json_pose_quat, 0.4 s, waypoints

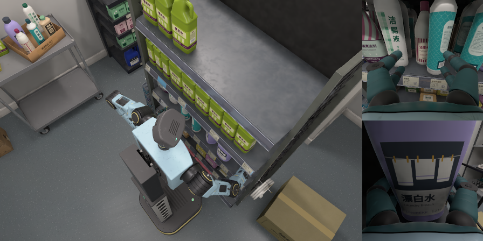R 714 -288 70, 100 -8 0, -8 -100 0, 102, tips 18 -59 131, 19 59 132, -19 56 132, -19 -57 132. L 286 304 103, 99 13 -1, 13 -99 0, 78, tips 19 47 131, 19 -47 132, -19 -47 131, -19 48 131. Base. Camera -173 -464 1655, 28 39 -88, 78 -63 -3
{"right": {"position": [0.714, -0.288, 0.070], "rotation": [0.027, 0.707, -0.028, 0.706], "gripper": 0.102, "thumb": [0.018, -0.059, 0.131], "index": [0.019, 0.059, 0.132], "middle": [-0.019, 0.056, 0.132], "ring": [-0.019, -0.057, 0.132]}, "left": {"position": [0.286, 0.304, 0.103], "rotation": [0.045, -0.708, -0.046, -0.703], "gripper": 0.078, "thumb": [0.019, 0.047, 0.131], "index": [0.019, -0.047, 0.132], "middle": [-0.019, -0.047, 0.131], "ring": [-0.019, 0.048, 0.131]}, "base": [0.000, 0.000, 0.000]}

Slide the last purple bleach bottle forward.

{"right": {"position": [0.701, -0.286, 0.073], "rotation": [0.028, 0.706, -0.028, 0.707], "gripper": 0.087, "thumb": [0.019, -0.032, 0.134], "index": [0.019, 0.020, 0.134], "middle": [-0.019, 0.016, 0.132], "ring": [-0.019, -0.018, 0.133]}, "left": {"position": [0.285, 0.305, 0.103], "rotation": [0.045, -0.707, -0.047, -0.704], "gripper": 0.079, "thumb": [0.019, 0.048, 0.131], "index": [0.019, -0.048, 0.132], "ring": [-0.019, 0.047, 0.131]}}
